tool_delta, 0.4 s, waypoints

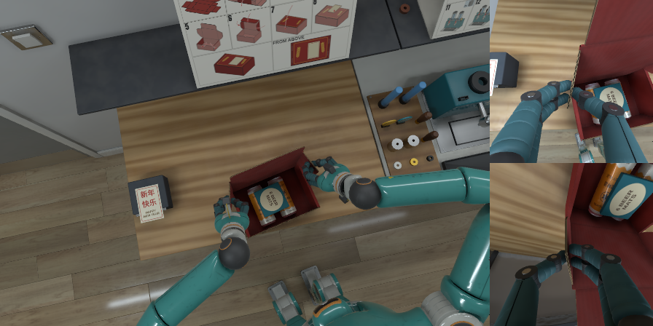R 194 986 169, -36 83 42, -78 -2 -63, 0, tips 0 -12 145, 12 3 145, -12 5 146. L -45 988 65, -8 83 55, 99 -1 16, 0, tips 0 8 145, 12 -7 146, -12 -9 147. Base. Camera 1193, 0 98 18, 100 0 0

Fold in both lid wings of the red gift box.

R498516502519500527500t500510496i500494497m500496498 L506517501520500474500t500491495i500506497m500511496 B500500500
